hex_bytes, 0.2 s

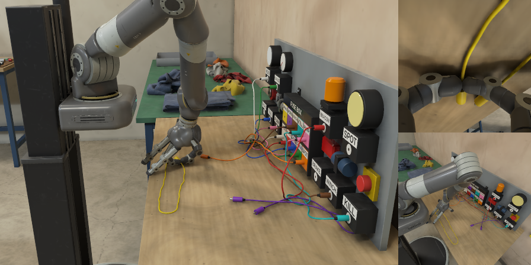R -77 569 1337, -19 95 26, -89 -5 -46, 0, tips 0 -16 156, 30 123 159, 0 7 158, -30 119 162. Base. Camera 573, 0 32 95, 100 1 0

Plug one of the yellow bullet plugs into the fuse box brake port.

7E38057C0800800800FFF8008008008007F480C8008008008007BA835800800800
